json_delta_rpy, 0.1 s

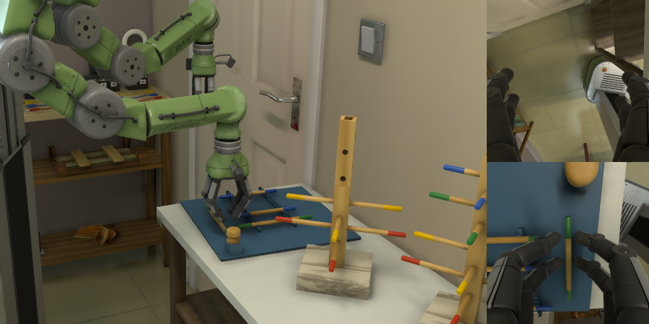R 407 16 64, 1 -1 -100, -94 -34 0, 14, tips 19 -15 146, 18 15 146, -18 15 146, -18 -15 146. L 331 477 188, 0 0 -100, 13 -99 0, 126, tips 18 74 147, 18 -74 147, -18 -74 147, -18 74 147. Base. Camera 414 -1392 712, 2 94 -35, 100 -1 3

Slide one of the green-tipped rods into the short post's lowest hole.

{"right": {"position": {"x": 0.4, "y": -0.2, "z": -3.6}}}
